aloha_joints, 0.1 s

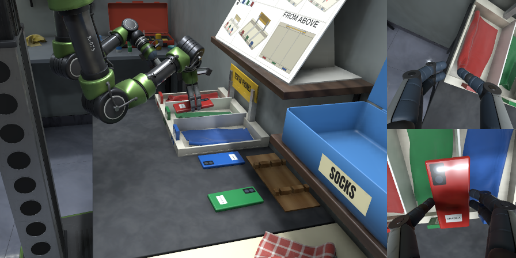R joints -26 5 107 29 -83 122, 485 17 109, 16 -2 -99, -10 -99 1, 64, tips 0 -40 145, 12 41 146, -12 41 146. L joints 38 -11 119 58 -101 71, 445 331 124, 49 -5 -87, 20 -96 17, 21, tips 0 20 145, 12 -18 146, -12 -18 146. Torso joints 626. Base. Camera 72 -1087 625, 31 82 -47, 94 -34 3
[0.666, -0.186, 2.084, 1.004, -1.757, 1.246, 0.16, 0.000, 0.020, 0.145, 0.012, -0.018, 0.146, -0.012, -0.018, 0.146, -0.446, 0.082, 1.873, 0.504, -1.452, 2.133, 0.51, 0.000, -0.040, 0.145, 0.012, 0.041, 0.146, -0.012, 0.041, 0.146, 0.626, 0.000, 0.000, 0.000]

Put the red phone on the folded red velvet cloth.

[0.666, -0.186, 2.084, 1.005, -1.758, 1.245, 0.17, 0.000, 0.020, 0.145, 0.012, -0.018, 0.146, -0.012, -0.019, 0.147, -0.520, 0.189, 1.740, 0.479, -1.405, 2.192, 0.39, 0.000, -0.017, 0.140, 0.012, 0.021, 0.143, -0.012, 0.021, 0.143, 0.626, 0.000, 0.000, 0.000]
